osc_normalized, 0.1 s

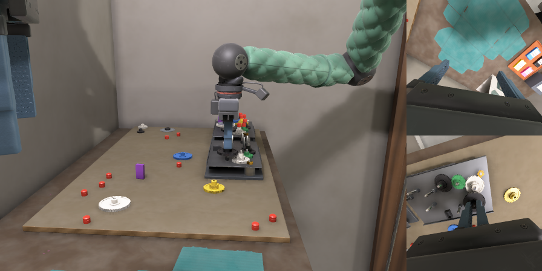R 329 -513 893, 1 0 -100, 42 91 0, 11. L 739 -13 1094, 0 0 -100, 0 100 0, 110. Base. Camera 693 297 1153, -33 -91 -26, -94 34 0

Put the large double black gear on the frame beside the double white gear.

[0.001, -0.001, -0.013, 0.000, 0.000, 0.000, 1.00, 0.000, 0.000, 0.000, 0.000, 0.000, 0.000, -1.00, 0.000, 0.000, 0.000]
